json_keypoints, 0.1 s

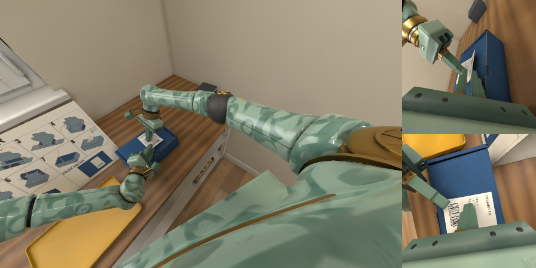R 551 0 891, -15 40 -90, 94 35 1, 0. L 492 7 894, 82 -50 -27, -37 -11 -92, 10. Base. Camera 116 -37 1407, 52 -30 -80, -49 -87 0
{"right": {"points": [568.1, -48.3, 1000.0, 541.3, -3.7, 891.4, 560.0, 3.4, 891.5]}, "left": {"points": [393.4, 66.9, 926.7, 486.8, 5.7, 880.3, 497.8, 9.0, 907.6]}, "base": [0.0, 0.0, 0.000]}

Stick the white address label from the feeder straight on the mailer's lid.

{"right": {"points": [568.0, -48.0, 998.2, 541.0, -3.4, 889.7, 559.7, 3.7, 889.8]}, "left": {"points": [384.0, 71.3, 929.2, 477.6, 9.9, 883.5, 488.6, 13.4, 911.2]}, "base": [-0.1, -0.1, 0.000]}
